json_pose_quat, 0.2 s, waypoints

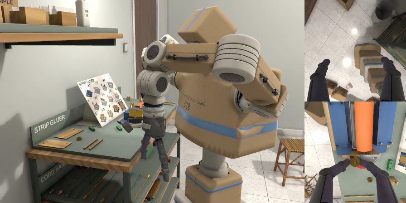R -34 -741 944, 0 1 -100, 67 -74 0, 22, tips 0 -20 146, 0 19 147. L 391 219 995, 0 0 -100, 0 -100 0, 126, tips 0 75 146, 0 -74 147. Base. Camera 689 853 1354, -41 -88 -24, -91 42 -1
{"right": {"position": [-0.034, -0.741, 0.944], "rotation": [0.003, -0.934, -0.358, -0.002], "gripper": 0.022, "thumb": [0.000, -0.020, 0.146], "index": [0.000, 0.019, 0.147]}, "left": {"position": [0.391, 0.219, 0.995], "rotation": [0.000, -1.000, 0.000, 0.001], "gripper": 0.126, "thumb": [0.000, 0.075, 0.146], "index": [0.000, -0.074, 0.147]}, "base": [0.000, 0.000, 0.000]}

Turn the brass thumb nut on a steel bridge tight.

{"right": {"rotation": [0.003, -0.870, -0.493, -0.002], "gripper": 0.028, "thumb": [0.000, -0.023, 0.146], "index": [0.000, 0.022, 0.146]}}
